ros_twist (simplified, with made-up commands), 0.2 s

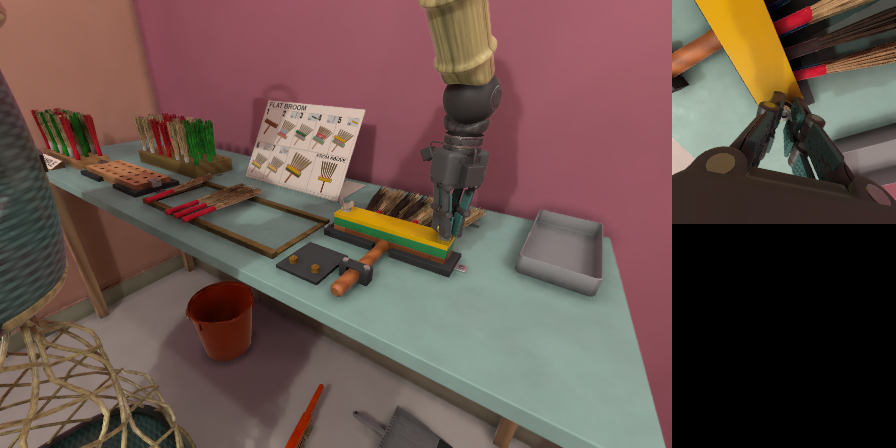R 717 -472 86, 0 -1 -100, 86 -51 1, 12. Base. Camera 175 -690 355, 65 62 -45, 70 -72 2

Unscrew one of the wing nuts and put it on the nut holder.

twist: {linear: {x: 0.000, y: 0.000, z: 0.000}, angular: {x: -0.02, y: 0.02, z: 2.10}}
gripper: {position: 0.000}
cmd_vel: {linear: {x: 0.000, y: 0.000}, angular: {z: 0.00}}
